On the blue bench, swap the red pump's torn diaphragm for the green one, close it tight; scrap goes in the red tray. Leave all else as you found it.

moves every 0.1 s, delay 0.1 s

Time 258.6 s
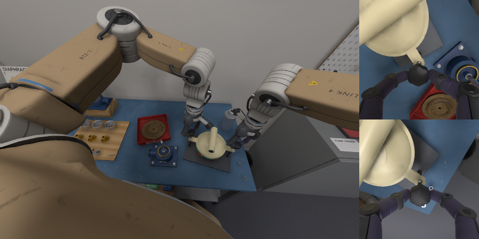C550 R562615311500600500595500531026t500480645i500522646e577525262 L514615325500600500428500431025t500520645i500478646e467524334 E532550

hold
hold
hold
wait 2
R501499497
hold
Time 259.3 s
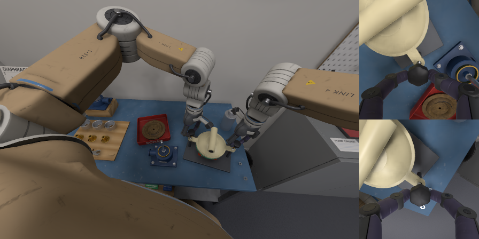C550 R561615312500600500595500531026t500480645i500522646e577525262 L514615326500600500428500431025t500520645i500478646e466524334 E532550

hold
R500498498
hold
R500500498 L500500498
R499503497 L500502497500500499500
R499505497 L500503497
R500505497 L500503497
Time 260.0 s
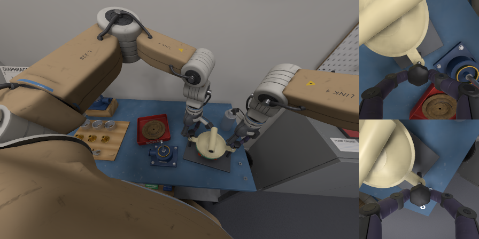C550 R561616311500600500595500531026t500480645i500522646e578526262 L514616325501600500428500431025t500520645i500478646e466525334 E532550

R500505498 L500504498
R500505498 L500504498
R500504498 L500504498
L500504499t500464479
L500503499
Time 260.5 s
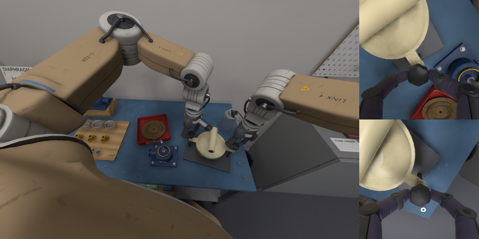C550 R561619311500600500595500531026t500480645i500522646e577528262 L514619325501600500428500431025t500520645i500478646e466527334 E532550

Ri500449464
hold
hold
R500499498500522500500 L500500498500523500500
R500500498500544500500 L500500498500545500500
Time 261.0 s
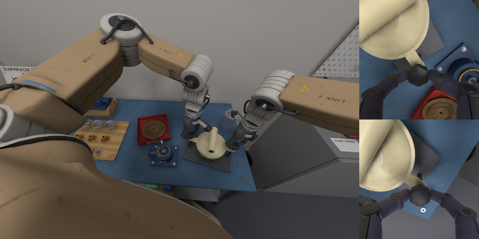C550 R561619311501600501598499520026t500480645i500522646e578528263 L514619325501600500420501439025t500520645i500478646e466527334 E532550

R501500498500554501500 L501500499500556500500e504490497
R501500498500555501500 L501500499500557500500
R501499498500556500500i500448463e497505502 L501500499500558500500
R501499498500555500500 L501500499500557500500
R501499498500555500500e497500501 L502500498500558500500
